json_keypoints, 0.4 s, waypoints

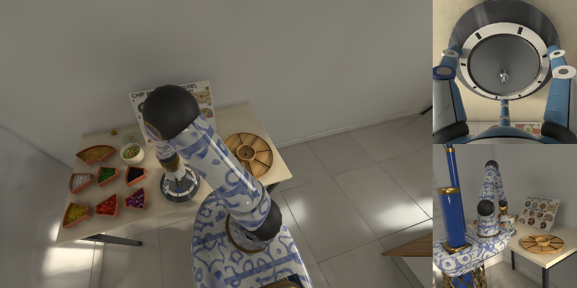R 351 221 31, 1 0 -100, 50 87 0, 142, tips 0 -83 146, 72 41 146, -72 41 147. Base. Camera 9 131 775, 55 -16 -82, -27 -96 0
{"arm": {"points": [349.9, 221.1, 151.1, 310.3, 150.7, 30.9, 391.1, 291.2, 31.3], "thumb": [0.0, -83.3, 145.5], "index": [71.5, 41.5, 146.3], "middle": [-71.9, 41.1, 146.6]}, "base": [0.0, 0.0, 0.000]}

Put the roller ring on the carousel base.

{"arm": {"points": [350.1, 221.2, 150.8, 310.4, 150.8, 30.6, 391.3, 291.4, 31.0], "thumb": [0.0, -105.0, 132.2], "index": [91.0, 52.8, 133.2], "middle": [-90.6, 52.5, 133.3]}, "base": [0.2, -0.1, 0.000]}
